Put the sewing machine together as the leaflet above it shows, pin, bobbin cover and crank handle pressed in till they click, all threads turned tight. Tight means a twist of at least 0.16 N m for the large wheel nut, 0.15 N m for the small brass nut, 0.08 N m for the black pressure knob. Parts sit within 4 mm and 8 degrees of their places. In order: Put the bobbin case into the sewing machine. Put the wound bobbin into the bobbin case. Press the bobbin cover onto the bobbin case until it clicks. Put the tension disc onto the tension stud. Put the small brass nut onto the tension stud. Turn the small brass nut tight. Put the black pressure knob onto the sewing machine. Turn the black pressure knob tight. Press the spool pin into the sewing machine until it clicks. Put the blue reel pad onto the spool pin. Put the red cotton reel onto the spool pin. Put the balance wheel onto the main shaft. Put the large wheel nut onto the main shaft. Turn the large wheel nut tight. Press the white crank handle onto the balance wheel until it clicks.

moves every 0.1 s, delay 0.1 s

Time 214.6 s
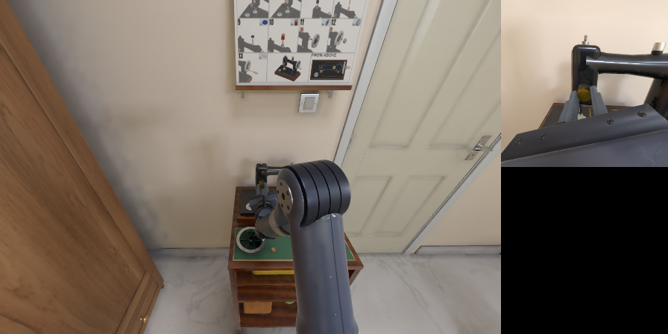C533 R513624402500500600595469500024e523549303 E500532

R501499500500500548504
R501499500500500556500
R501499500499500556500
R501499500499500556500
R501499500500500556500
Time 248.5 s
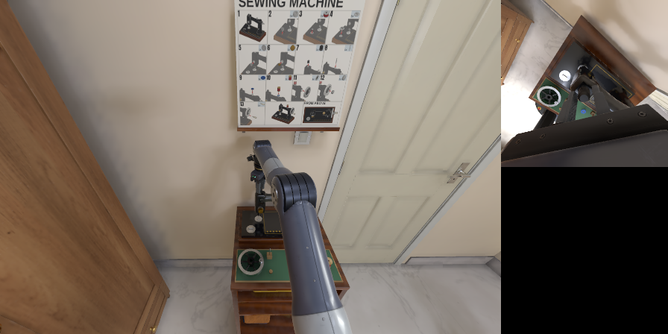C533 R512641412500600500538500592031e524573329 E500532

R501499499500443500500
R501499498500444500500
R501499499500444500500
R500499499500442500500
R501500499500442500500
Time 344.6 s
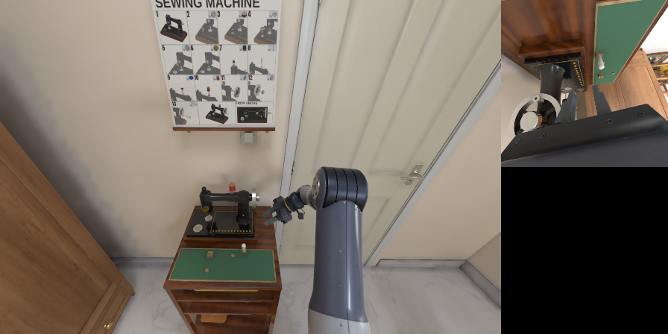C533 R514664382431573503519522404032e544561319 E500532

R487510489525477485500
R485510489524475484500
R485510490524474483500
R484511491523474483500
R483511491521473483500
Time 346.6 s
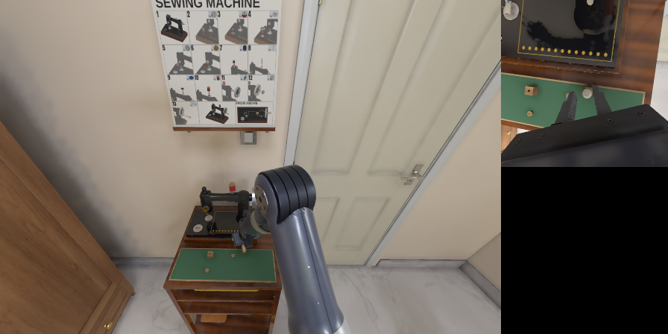C533 R490685370486593535593500537032e514557310 E500532

hold
hold
hold
R502499500
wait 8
R501509499
R501518498
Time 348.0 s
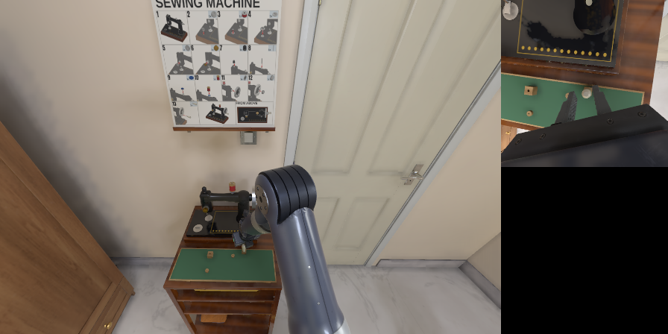C533 R491685370486593535593500537032e514558311 E500532

R501518499
R501513499
R501507499
R501502499
hold
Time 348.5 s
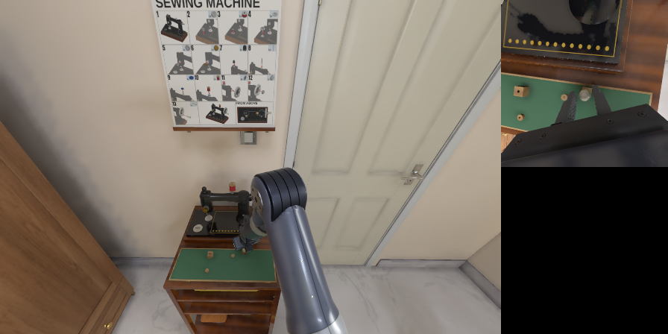C533 R491693370486593535593500537032e512562315 E500532

R501499499500500500478
hold
R501500500
hold
hold
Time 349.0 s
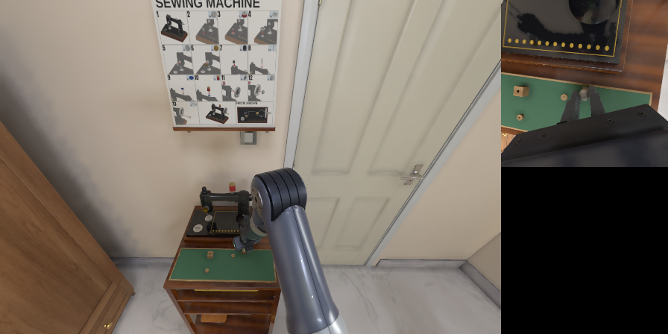C533 R491693370486593535593500537019e512562315 E500532

hold
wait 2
R501487500
R502474500
R507464501500502500500
R514462504500504501500
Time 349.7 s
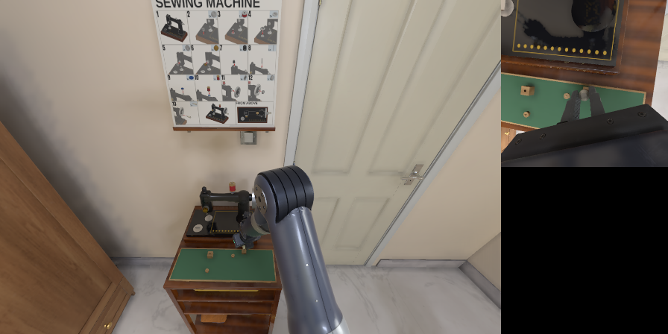C533 R492684370487593535593500536019e515556310 E500532

R519470506498506507500
R521483506497507513500
R526490510497509517500
R534493513497512519500
R539495517496513521500
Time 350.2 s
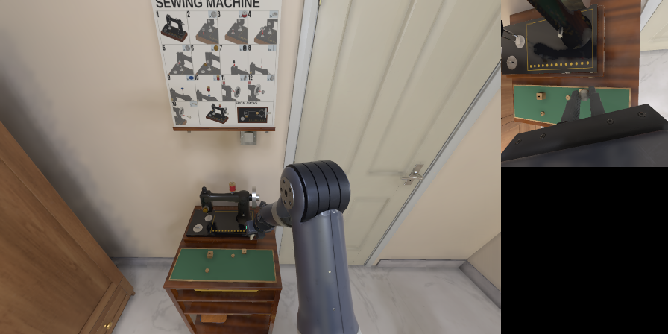C533 R505674375470589534595524520019e529552307 E500532

R537495521496512522500
R532494524497510523500
R525494524498509523500
R518494525499507524500
R512494524500506525500
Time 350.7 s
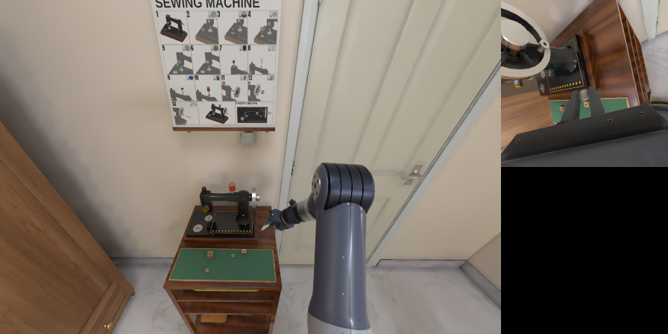C533 R521671388441572537578563501019e546560317 E500532

R509494524501505525500
R506493523502503525500
R505493523501502525500
R504493523501501525500
R502493522501500524500
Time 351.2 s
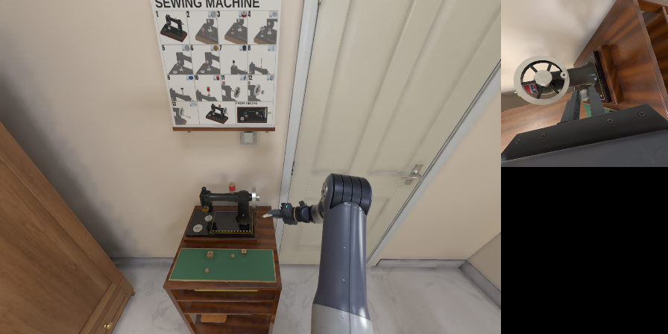C533 R524668401417537542541591499019e558577329 E500532

R501494521500499522500
R501494519500499520500
R501494516500499517500
R500495513500499514500
R500496510500498511500
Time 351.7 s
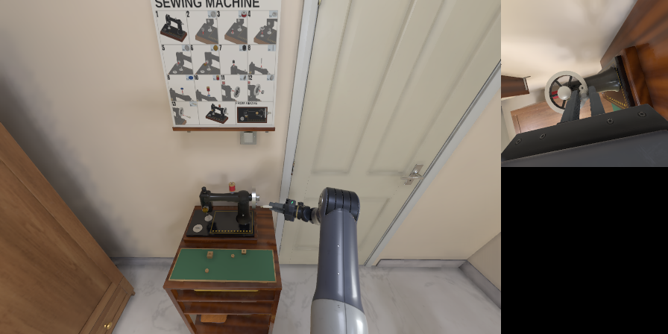C533 R525665411409506540507600500019e562594337 E500532

R500497507500499508500
R500498503
hold
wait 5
R499499499
hold
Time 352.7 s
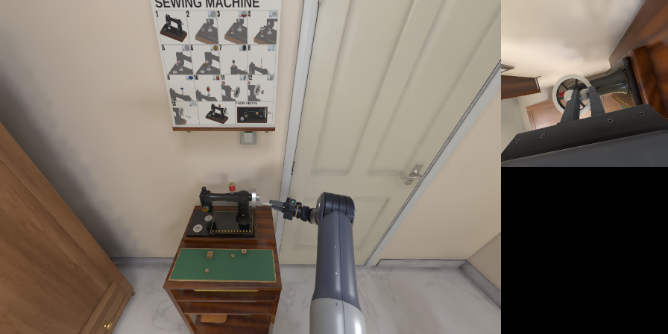C533 R525665413408500539500600500019e562599339 E500532

hold
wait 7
R498500498
R495500498
R494499498
R494499498
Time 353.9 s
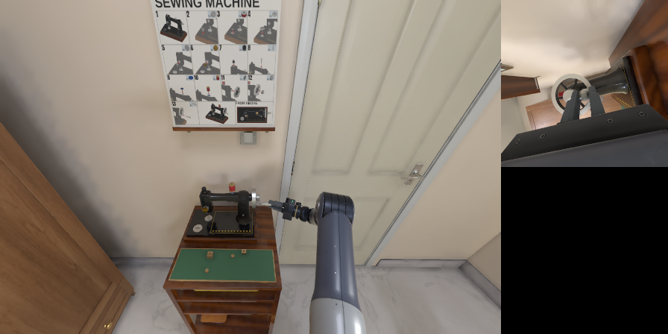C533 R523665413408500540500600500019e561598339 E500532

R495500498
R495500499
R495499499
R495499499
R495499499
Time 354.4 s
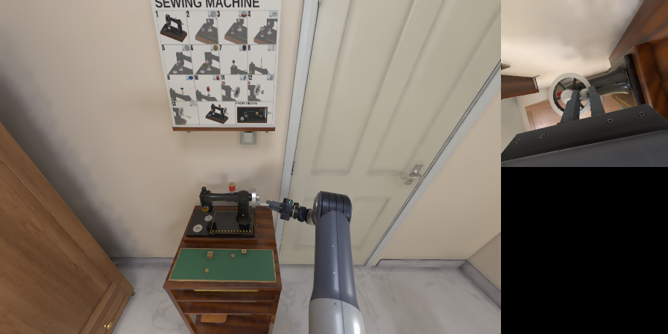C533 R520665412408500539500600500019e559598339 E500532

R495499499
R494499499
R494499499
R494499499
R496499499
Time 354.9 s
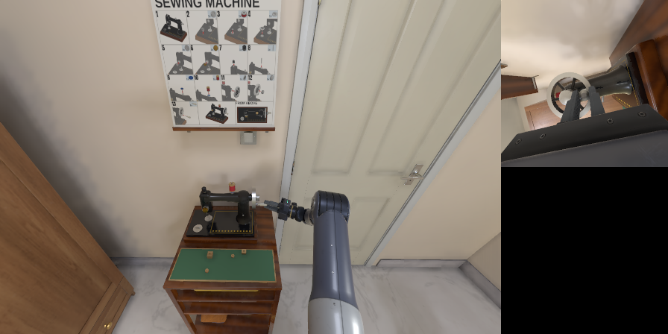C533 R517665412408500540500600500019e558597339 E500532

R498499499
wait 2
R497499499
R495499499
R493499499
R491499499
R489499499
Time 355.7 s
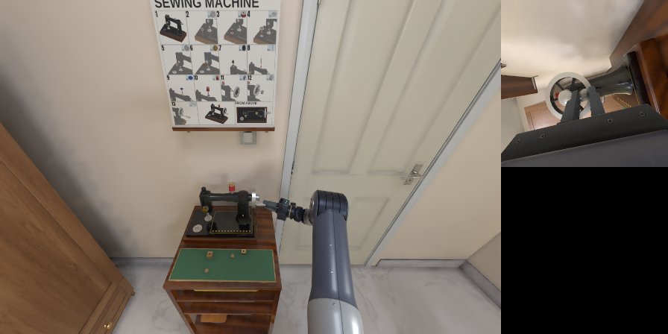C533 R516665412408500540500600500019e557597339 E500532

R488499499
hold
hold
R494500499
R499500499
R501499499
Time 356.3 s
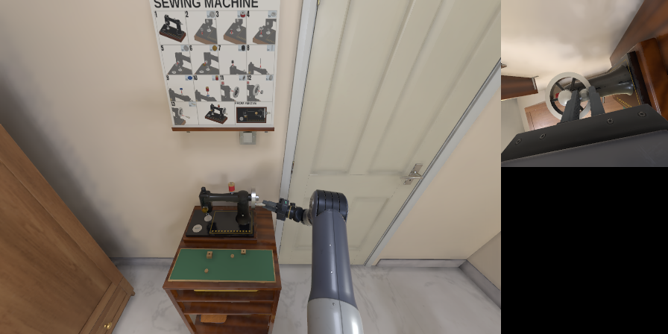C533 R516665412409500540499600500019e557597339 E500532

R503499499
R503499499
hold
hold
R500499499
R500499499500500501515
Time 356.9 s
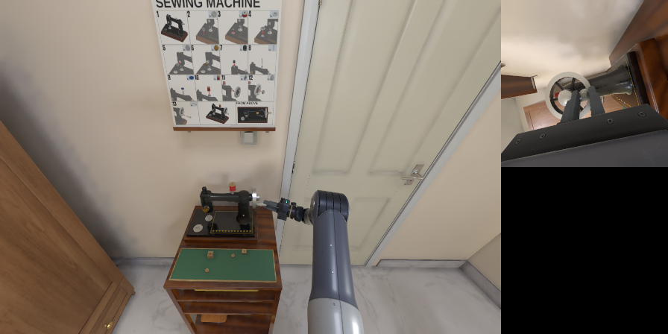C533 R517665413408500539500600500019e558597339 E500532

R500499499
hold
hold
hold
hold
R511500499
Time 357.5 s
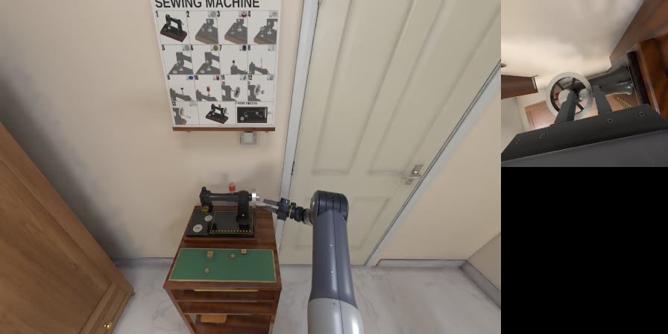C533 R517665412408500539500600500034e558597339 E500532

R523499497
R530496491
R530492484
R527489477
R522488472
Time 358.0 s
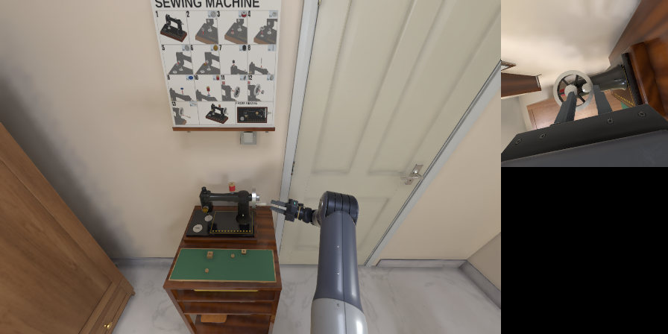C533 R530663408408500540499600500034e566594335 E500532

R518489473
R515491478
R512492482
R509493486
R505496492
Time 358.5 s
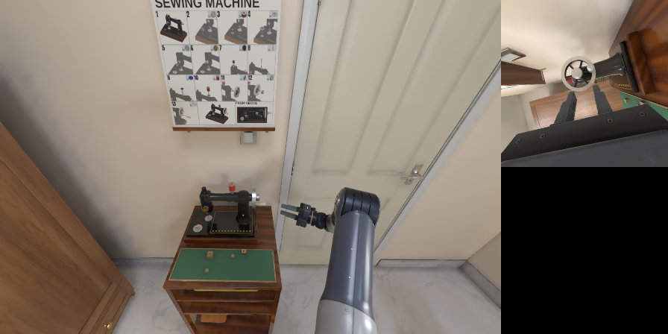C533 R538658396408500540500600500034e572587330 E500532

hold
R499499499
hold
hold
hold
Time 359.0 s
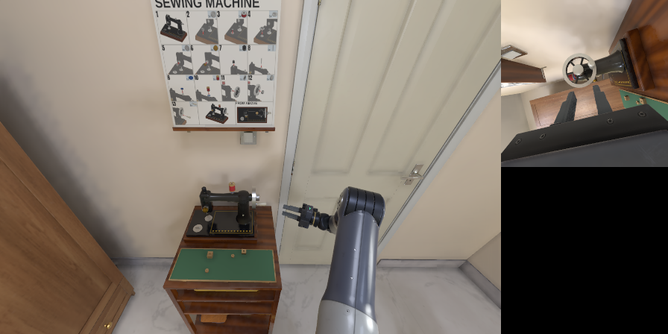C533 R539657395408500539499600500034e572587330 E500532

hold
hold
hold
hold
hold
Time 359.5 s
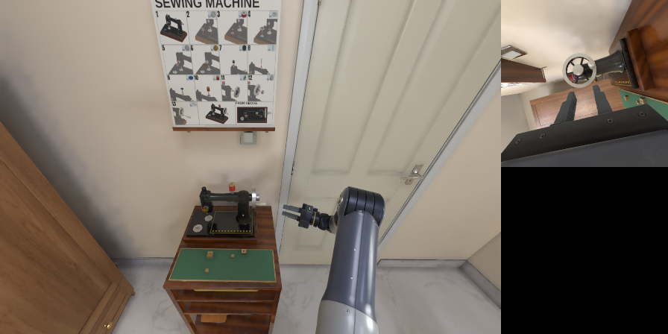C533 R539657395408500539499600500034e572587330 E500532

done
